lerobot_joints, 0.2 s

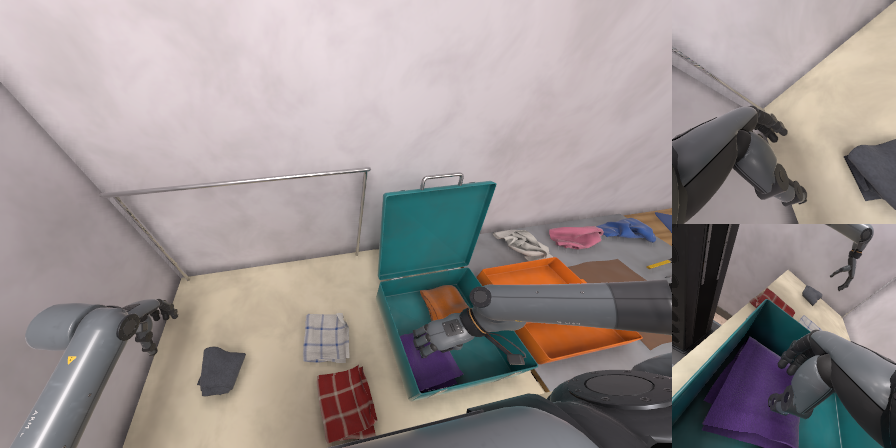R joints 23 97 -75 123 127 -26 -96, 273 -314 70, 1 1 -100, 8 100 1, 40, tips 17 19 124, 26 75 124, 6 75 125, -15 76 121. L joints -18 36 4 122 32 -76 11, 418 393 151, -20 0 -98, -98 -1 20, 80, tips 17 2 123, 28 -94 125, 6 -95 124, -17 -94 121. Torso joints 799. Base. Head -10 45. Camera 130 -14 757, 70 -12 -71, -17 -98 0
{"right_j1.pos": 23.3, "right_j2.pos": 97.3, "right_j3.pos": -75.2, "right_j4.pos": 122.6, "right_j5.pos": 127.4, "right_j6.pos": -26.1, "right_j7.pos": -96.4, "right_grip.pos": 42, "right_thumb_x.pos": 16.6, "right_thumb_y.pos": 18.6, "right_thumb_z.pos": 123.5, "right_index_x.pos": 26.1, "right_index_y.pos": 74.9, "right_index_z.pos": 124.4, "right_middle_x.pos": 5.6, "right_middle_y.pos": 75.1, "right_middle_z.pos": 124.9, "right_ring_x.pos": -15.2, "right_ring_y.pos": 75.9, "right_ring_z.pos": 121.4, "left_j1.pos": -18.0, "left_j2.pos": 35.7, "left_j3.pos": 4.3, "left_j4.pos": 122.2, "left_j5.pos": 32.2, "left_j6.pos": -76.4, "left_j7.pos": 10.9, "left_grip.pos": 83, "left_thumb_x.pos": 16.7, "left_thumb_y.pos": 1.9, "left_thumb_z.pos": 123.4, "left_index_x.pos": 27.9, "left_index_y.pos": -94.3, "left_index_z.pos": 125.1, "left_middle_x.pos": 5.6, "left_middle_y.pos": -94.5, "left_middle_z.pos": 124.4, "left_ring_x.pos": -16.8, "left_ring_y.pos": -94.4, "left_ring_z.pos": 121.5, "t1.pos": 799.3, "forward.pos": 0.0, "left.pos": 0.0, "turn_left.pos": 0.0, "pan.pos": -9.9, "tilt.pos": 45.1}

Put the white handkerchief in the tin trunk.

{"right_j1.pos": 25.2, "right_j2.pos": 100.4, "right_j3.pos": -73.4, "right_j4.pos": 125.5, "right_j5.pos": 127.7, "right_j6.pos": -28.0, "right_j7.pos": -93.4, "right_grip.pos": 47, "right_thumb_x.pos": 16.6, "right_thumb_y.pos": 15.6, "right_thumb_z.pos": 123.5, "right_index_x.pos": 26.1, "right_index_y.pos": 77.9, "right_index_z.pos": 124.4, "right_middle_x.pos": 5.6, "right_middle_y.pos": 78.1, "right_middle_z.pos": 123.9, "right_ring_x.pos": -15.2, "right_ring_y.pos": 77.9, "right_ring_z.pos": 121.4, "left_j1.pos": -18.2, "left_j2.pos": 35.7, "left_j3.pos": 4.4, "left_j4.pos": 122.2, "left_j5.pos": 32.3, "left_j6.pos": -76.3, "left_j7.pos": 10.8, "left_grip.pos": 83, "left_thumb_x.pos": 16.8, "left_thumb_y.pos": 1.9, "left_thumb_z.pos": 123.4, "left_index_x.pos": 27.8, "left_index_y.pos": -94.4, "left_index_z.pos": 125.1, "left_middle_x.pos": 5.6, "left_middle_y.pos": -93.9, "left_middle_z.pos": 124.4, "left_ring_x.pos": -16.7, "left_ring_y.pos": -94.6, "left_ring_z.pos": 121.4, "t1.pos": 799.3, "forward.pos": -0.1, "left.pos": 0.0, "turn_left.pos": 0.0, "pan.pos": -9.9, "tilt.pos": 45.1}
